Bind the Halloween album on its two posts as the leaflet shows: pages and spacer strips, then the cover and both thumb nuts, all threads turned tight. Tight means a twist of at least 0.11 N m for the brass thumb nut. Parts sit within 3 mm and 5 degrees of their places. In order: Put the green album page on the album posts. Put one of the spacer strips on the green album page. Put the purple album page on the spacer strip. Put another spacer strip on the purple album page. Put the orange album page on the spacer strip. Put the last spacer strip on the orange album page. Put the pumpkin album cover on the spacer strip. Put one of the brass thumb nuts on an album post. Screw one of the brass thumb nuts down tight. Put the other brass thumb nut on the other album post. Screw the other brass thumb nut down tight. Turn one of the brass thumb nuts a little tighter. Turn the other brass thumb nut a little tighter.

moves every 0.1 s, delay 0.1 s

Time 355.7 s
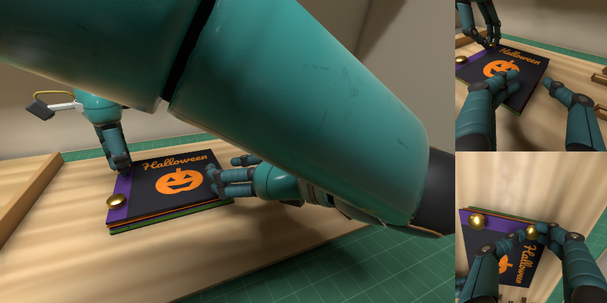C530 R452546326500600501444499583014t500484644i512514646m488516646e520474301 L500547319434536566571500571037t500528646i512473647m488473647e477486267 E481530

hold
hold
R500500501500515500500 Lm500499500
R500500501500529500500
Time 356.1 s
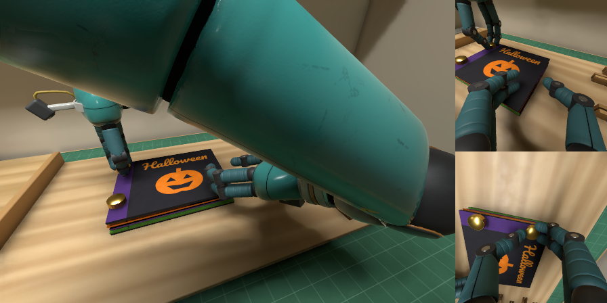C530 R452546326500600501453500588014t500484644i512514646m488516646e520474301 L500547319434536566571501571037t500528646i512473647m488473647e477486267 E481530

R500500500500534500500
R500500500500532499500
R500501501500521499500t500523489m500480491
R501501501500508500500
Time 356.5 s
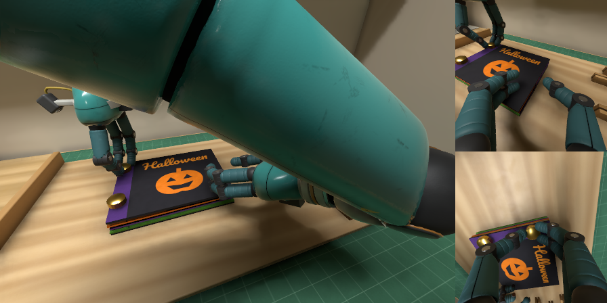C530 R452546326501600500493500600013t500485644i512514646m488517646e520474300 L500547319434536566571500571038t500528646i512473647m488473646e477486267 E481530

hold
Rt500522490m500478490
R501501500500503500500
R501501500500515500500
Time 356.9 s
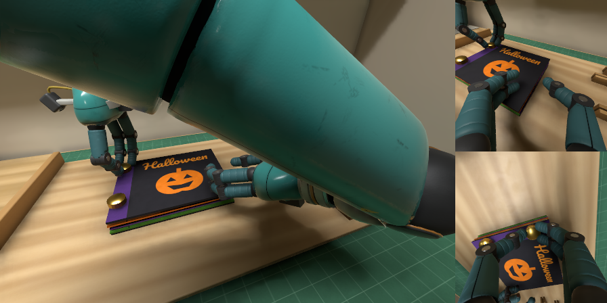C530 R452546326500600500495500600013t500485644i512515646m488517646e520474300 L500547319434536566571500571037t500528646i512473647m488473646e477486267 E481530

R501501501500528499500
R501501500501534499500
R501501500501532499500 Lm500499501
R501502501500521500500
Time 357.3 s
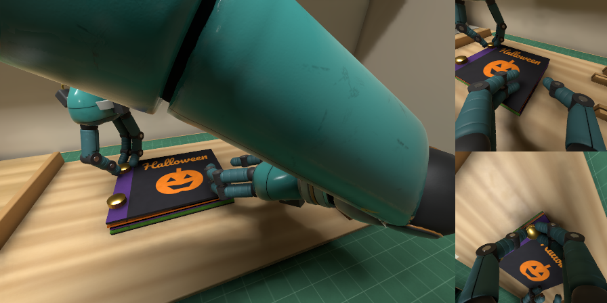C530 R451545326500600500538500592006t500490642i512512645m488514645e520473300 L500547319434537566571500571037t500528646i512473647m488473646e477486267 E481530

R501504499t500516491i500485493m500485493
hold
Rt500517491m500483493
Rm500484493
Rt500510495i500491495m500489496
Rt500496500i500503499m500500499 Lm500498501
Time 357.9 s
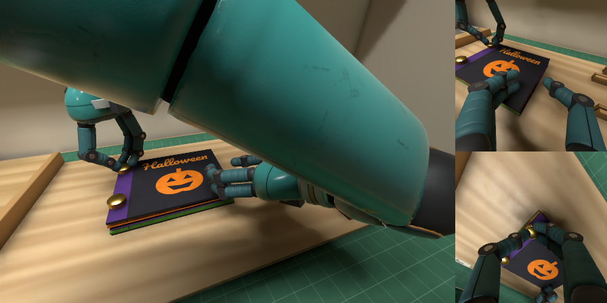C530 R451545326499600500545500589006t500490642i512512645m488515645e520473300 L500547319434536566571501571037t500528646i512473647m488473646e477486267 E481530

Rt500486503i500511501m500508501
Rt500484504i500512502m500509502
Rt500483505i500512502m500509502
R500503498t500483505i500505501m500504501
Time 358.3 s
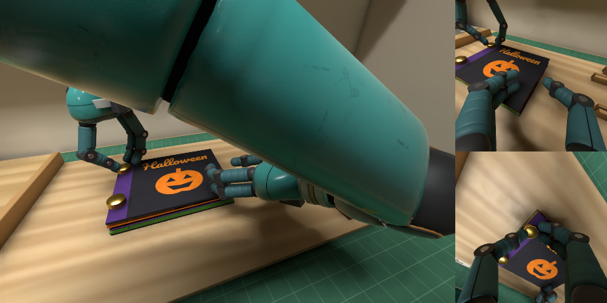C530 R452546326500600500545500589027t500478645i512523647m488523647e520473301 L500547319434536566571501571038t500528646i512473647m488473647e477486267 E481530

R499499500t500492502i500501500m500501500
R500495501500496500500t500501500
R500497500500477500500t500504499
R500499500500456500500t500504499
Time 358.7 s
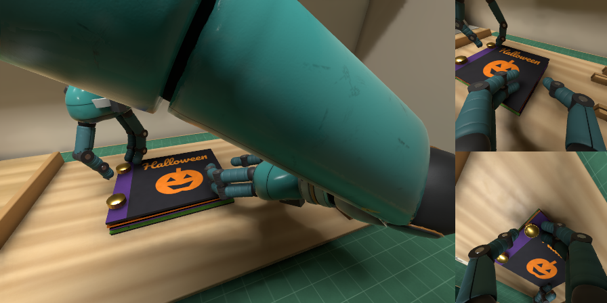C530 R452544326500600500531500595034t500473646i512524647m488524647e520473301 L500547319434536566571501571038t500528646i512473647m488473647e477486267 E481530

R500501500500446500500
R500502500500449501500
R500502500499468501500
R500501501500489500500
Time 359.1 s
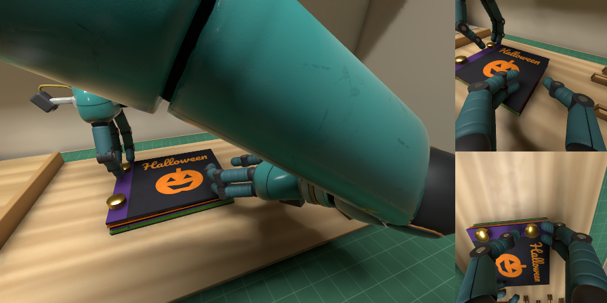C530 R452545326500600500465500594032t500475645i512524647m488524647e521473301 L500547319434536566571500571038t500528646i512473647m488473647e477486267 E481530

hold
R499501500500500500500
R500501500
hold
Rt500504500i500496500m500495500
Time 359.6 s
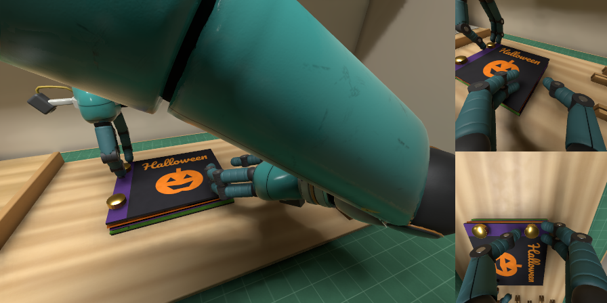C530 R452545326500600501463499593032t500475645i512524647m488524647e520473301 L500547319434536566571500571038t500528646i512473647m488473647e477486267 E481530

R500502501t500505500i500495500
R499503501t500505500i500495500m500495500
R499503500t500505500i500495500m500495500
R500503500t500505500i500495500m500495500
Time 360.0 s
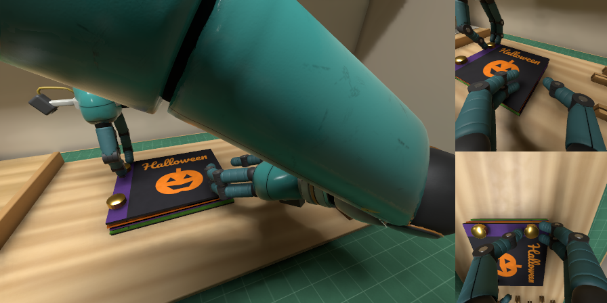C530 R452546326500600501464499593022t500480645i512519647m488519647e520474300 L500547319434536566571500571038t500528646i512473647m488473647e477486267 E481530

R500502501t500499500i500495500m500495500
Rt500499500i500495500m500500499 Lm500498500
Ri500495500
Rt500502499i500499499m500498499
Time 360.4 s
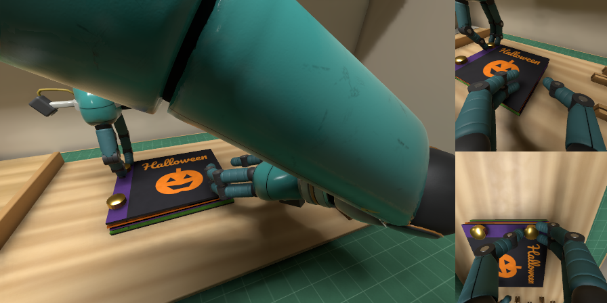C530 R451546326500600501464499593019t500480646i512514647m488517647e520474300 L500547319434536566571500571038t500528646i512473647m488473646e477486267 E481530

Rt500512496i500493497m500490498
R500501500500502500500t500520492i500487494m500484495
R500501500500514500500t500517493i500488495m500486495
R500501501500525500500t500519492i500486494m500484494
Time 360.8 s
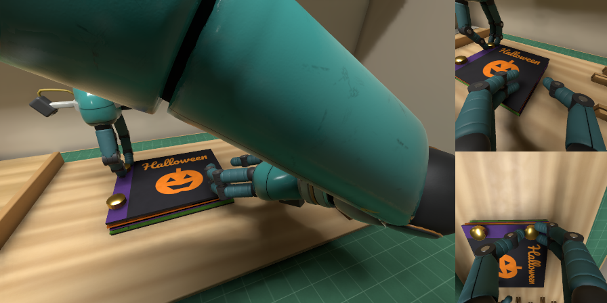C530 R452546326500600501472499596015t500482645i512513646m488516647e520474300 L500547319434536566571500571038t500528646i512473647m488473646e477486267 E481530

R500500501500519500500m500483493 Lm500499501
Rt500521490i500486494m500481492
Rt500523489i500485493m500479491
R501500500500501500500t500525487i500483492m500477489
